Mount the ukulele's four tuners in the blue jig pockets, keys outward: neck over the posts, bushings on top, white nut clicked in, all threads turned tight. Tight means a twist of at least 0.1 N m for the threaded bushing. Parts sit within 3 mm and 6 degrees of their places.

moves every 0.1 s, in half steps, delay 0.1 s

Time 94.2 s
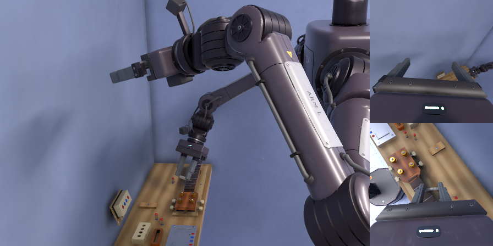C518 R492674604469584455414495550035e576574616 L475545458429529564565495576110e551575367

R526492440507442489500e439492485
R521496450507450492500e440478487
R517500463505462493500e443468487
R512508480505480496500e460480492
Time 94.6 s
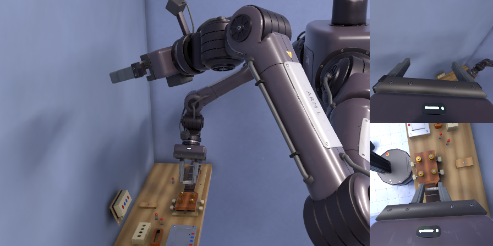C518 R496673593492587452401500515035e564570613 L475545458429529564565495576110e551575367

R506514495502492499500
R504512499
hold
hold
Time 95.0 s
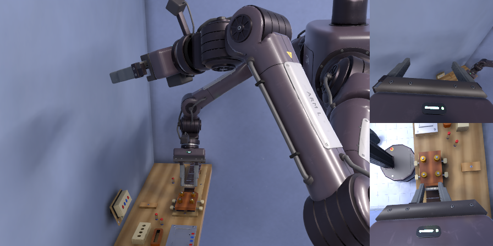C518 R497675593495588452401500511035e562570612 L475545458429529564565495576110e551575367

hold
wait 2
R503504497
R503510497
R502510499501502502500
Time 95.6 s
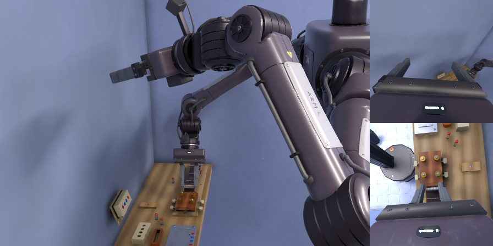C518 R497676593495588452401500512035e561570612 L475545458429529564565495576110e551575367

R500508497
R502504496497500500500e489498493
R502500496493500501500e485496494
R502496496484500503500e485502494
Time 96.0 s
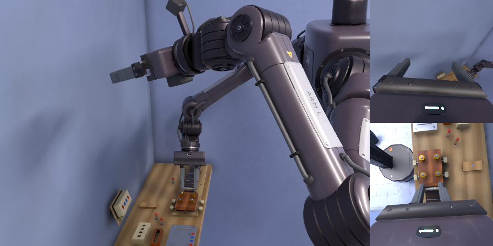C518 R497678592494587451401500512035e560570612 L475545458429529564565495576110e551575367

R500496497477500503500
R502498499474500503500e479510484
R502498499477500503500
R502498499481500502500
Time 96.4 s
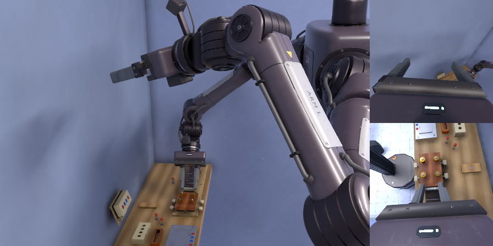C518 R497678593492577437401500512035e557572609 L475545458429529564565495576110e551575367

R503500500484500503500
R503504500
R503506500e492504493
R503510500e493500495
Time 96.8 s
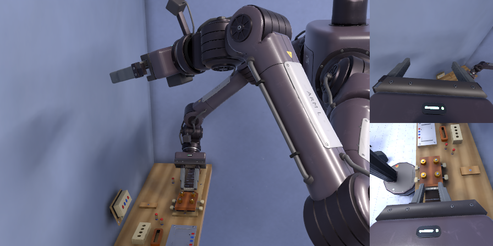C518 R497678593491571430401500512035e555574607 L475545458429529564565495576110e551575367

R503514500e493504495
hold
R503512500
hold
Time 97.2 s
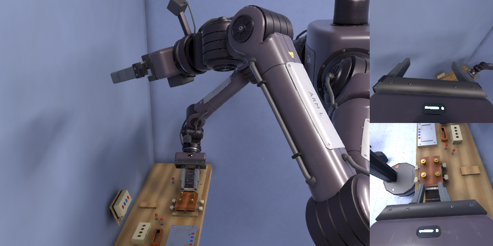C518 R497678593491571430401500512035e555574607 L475545458429529564565495576110e551575367

hold
R503506500
R503502500502500499513
R503500500
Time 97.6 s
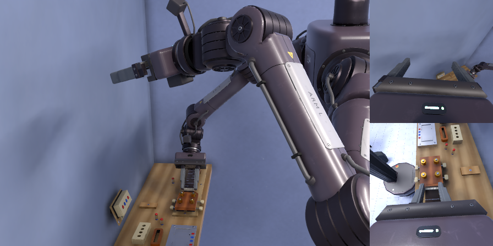C518 R497678593491571430401500512035e555573608 L475545458429529564565495576110e551575367

hold
hold
hold
hold
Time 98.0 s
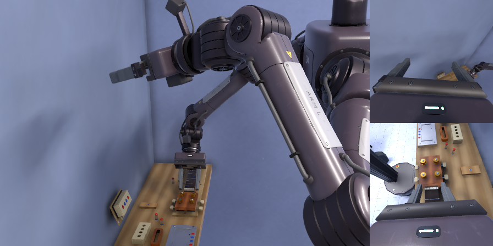C518 R497678593492571430401500512048e555573608 L475545458429529564565495576110e551575367

R504496499
R502486499
R502476499504500502478e506472513
R505474496520496499500
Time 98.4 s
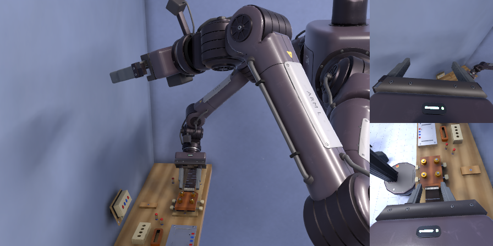C518 R497677593492571430401500512048e556570609 L475545458429529564565495576110e551575367

R508480491537492495500
R510490481545490495500
R513498474546490496500
R513502469547490498500
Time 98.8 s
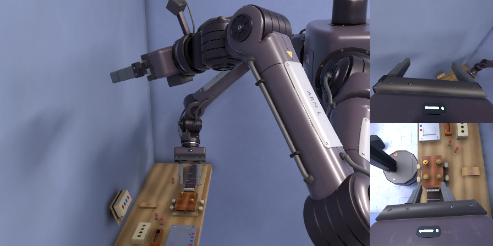C518 R498674590497587452400500506048e558560613 L475545458429529564565495576110e551575367

R513504469546490499500
R511504476546488499500
R508502481544488500500
R504506489537490501500
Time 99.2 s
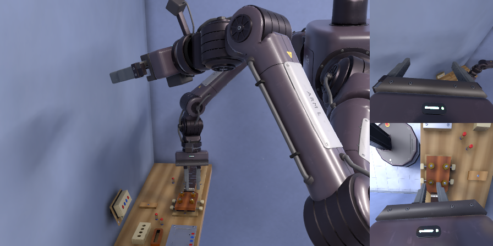C518 R500675584500599484400500498026e554556611 L475545458429529564565495576110e551575367

R503514497527490501500
R504522502514490501500
R504522502503490500500
R501514502500494500500
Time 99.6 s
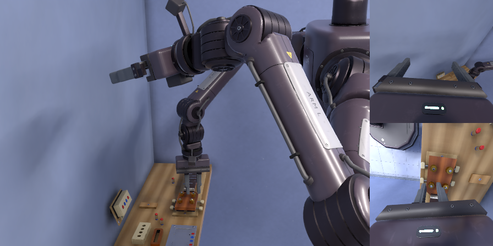C518 R501678583500600501400500490026e549557608 L475545458429529564565495576110e551575367

hold
hold
hold
R504498499498500501497
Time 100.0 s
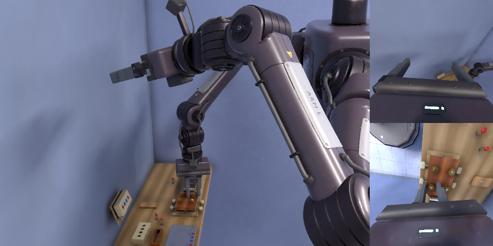C518 R501679584500600500401500489026e549557607 L475545458429529564565495576110e551575367

R504498499498500501482
hold
hold
hold
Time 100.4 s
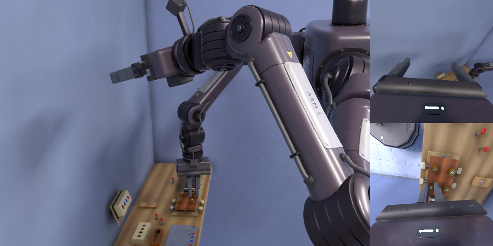C518 R501679583500600500401500489013e549557608 L475545458429529564565495576110e551575367

R503498500500508500500
R503498500500548500500
R503498500500590500500e516526507
R503498500500608500500
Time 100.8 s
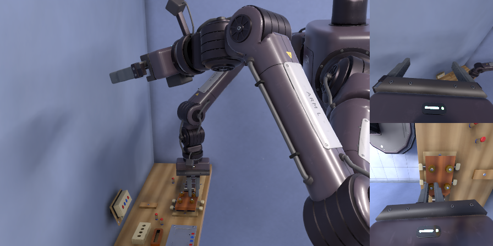C518 R501679583500600500403500523013e551560609 L475545458429529564565495576110e551575367

R503500500500612500500
R503500500500614500500
R503498500500614500500
R503498500500614500500
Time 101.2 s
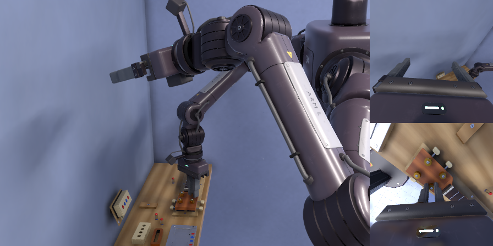C518 R501679584500600500454500589013e555565610 L475545458429529564565495576110e551575367

R503498500500614500500
R503498497500612500500e504512499
R503498497500612500500
R503498497499614498500
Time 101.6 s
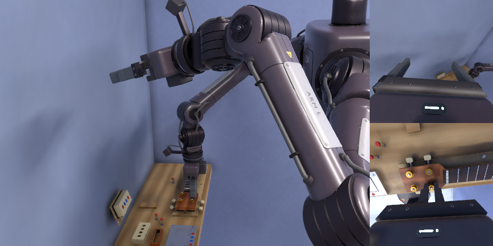C518 R501679584500600500537500593013e557568610 L475545458429529564565495576110e551575367

R503498497497614500500
R503498497500614500500
R503498497500612500500e500512497
R502498496500612500500
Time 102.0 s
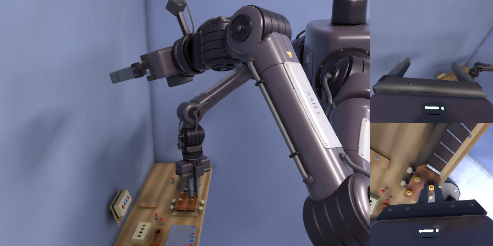C518 R501679584500600500595500533013e559571611 L475545458429529564565495576110e551575367

R502498496498614501500
R502498496498614501500
R500498497497612500500
R500498497497614500500
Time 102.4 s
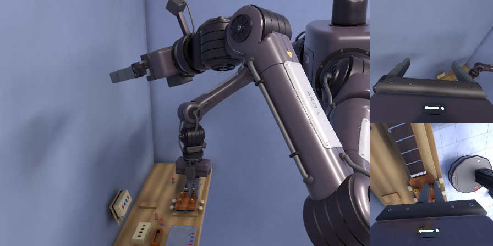C518 R501679584500600500587500450013e561575610 L475545458429529564565495576110e551575367

R500498497500614500500e499510496
R502498499500614500500
R502498499500614500500
R502498499498614501500
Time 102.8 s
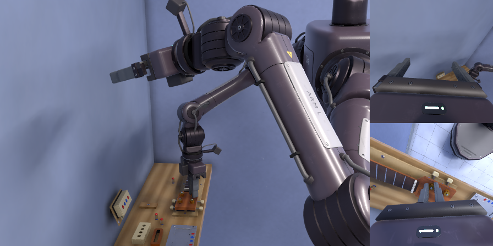C518 R501679584500600500529500404013e562577610 L475545458429529564565495576110e551575367

R502498499498612501500
R502498499498612501500
R502500499500606500512e499510496
R502500499500568500500
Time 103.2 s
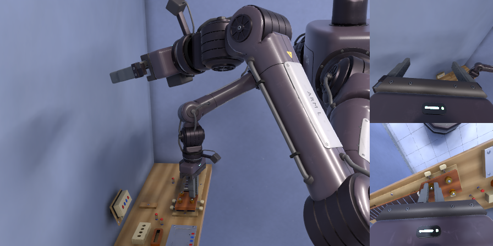C518 R501680584500600500440500420013e564580609 L475545458429529564565495576110e551575367

R502498499500528500500
hold
hold
hold
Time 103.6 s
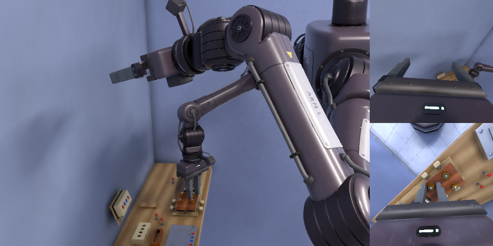C518 R501680584500600500430500428025e564581609 L475545458429529564565495576110e551575367

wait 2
R503498500500450500500
R503498500500400500500
R502498499500384500500
R502500499500382500500
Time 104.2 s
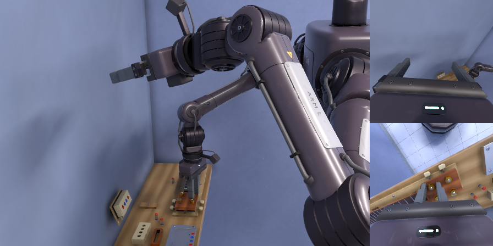C518 R501679584500600500471500404025e563579610 L475545458429529564565495576110e551575367

R502500499500382500500e487484500
R503498500500382500500
R501498502500382500500
R503498500500382500500
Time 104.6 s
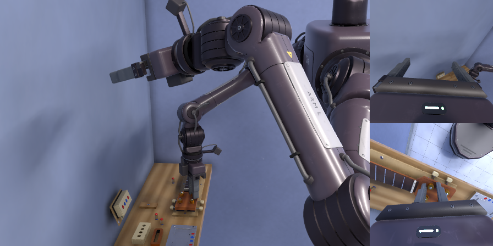C518 R501680583500600500557500418025e561576610 L475545458429529564565495576110e551575367

R502498499501382502500
R503498500501382502500e483482498
R503500500500382500500
R500498500500382500500
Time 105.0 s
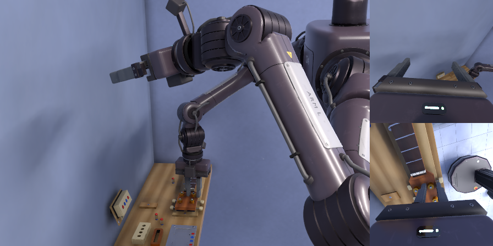C518 R501679584500600500600500492025e559572610 L475545458429529564565495576110e551575367

R503498500500380500500
R503498500500380500500
R503500500500382500500
R502500499500382500500e483484495
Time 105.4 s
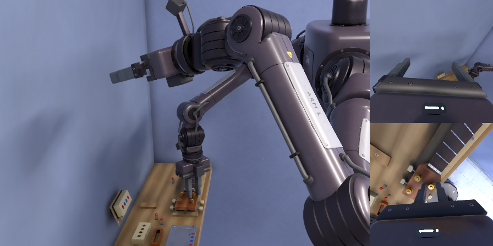C518 R501680584500600500568500574025e558570610 L475545458429529564565495576110e551575367

R502498499501382502500
R502498499498382501500
R503498500500382500500
R501498502501382502500e482480494
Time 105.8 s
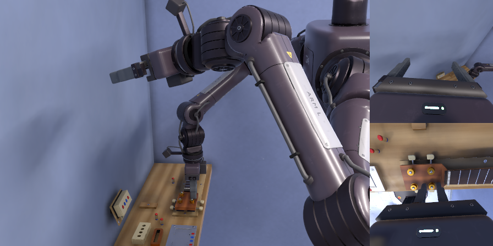C518 R501680584500600500485500599025e555566610 L475545458429529564565495576110e551575367

R502498499500380500500
R502498499500390500482
R503500500500432500500
R503498500500476500500
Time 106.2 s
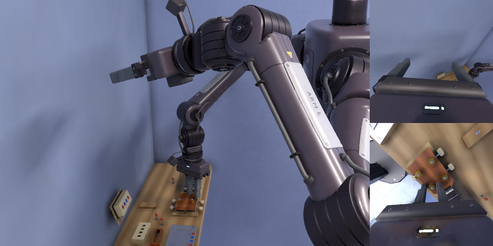C518 R501680583500600500417500556025e553562609 L475545458429529564565495576110e551575367

hold
hold
hold
R503498500500508500500
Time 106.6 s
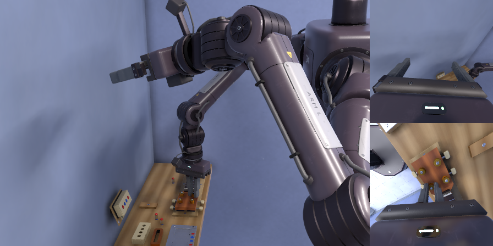C518 R501680583500600500415500553013e553562609 L475545458429529564565495576110e551575367

R503498500500550500500
R503498500500594500500
R503498500500614500500
R503498500500616500500
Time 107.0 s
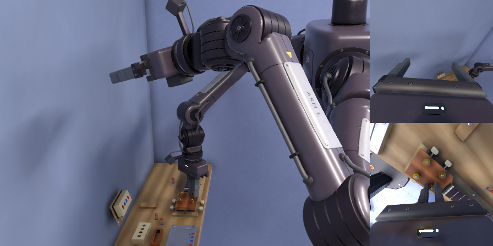C518 R501680584500600500458500591013e555565610 L475545458429529564565495576110e551575367

R503498500500618500500e504516499
R503498497500618500500
R503498497500618500500
R503498497500618500500
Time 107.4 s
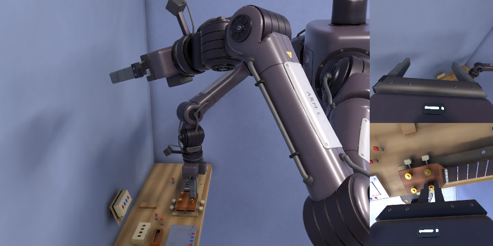C518 R501680584500600500545500590013e557569610 L475545458429529564565495576110e551575367

R503498497498618501500
R503498497498618501500e504512499
R503498497500618500500
R502498496499618498500
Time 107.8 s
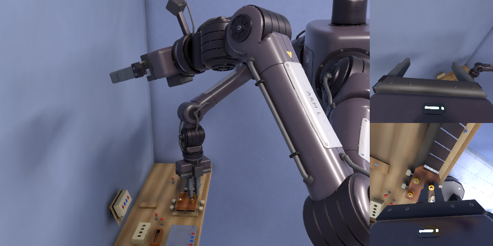C518 R501680584500600500598500522013e559572611 L475545458429529564565495576110e551575367

R502498496497618500500
R500498497498618501500
R502498499500618500500e502512496
R502498499500618500500
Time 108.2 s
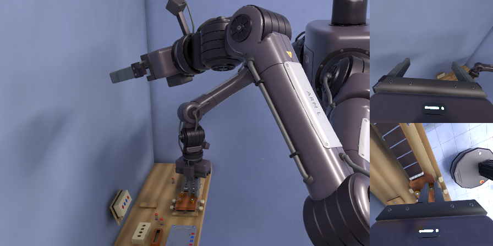C518 R501680584500600500578500437013e561575610 L475545458429529564565495576110e551575367

R500498497500618500500
R500500497498618501500
R502500499498618501500
R502498499498618501500e502512496
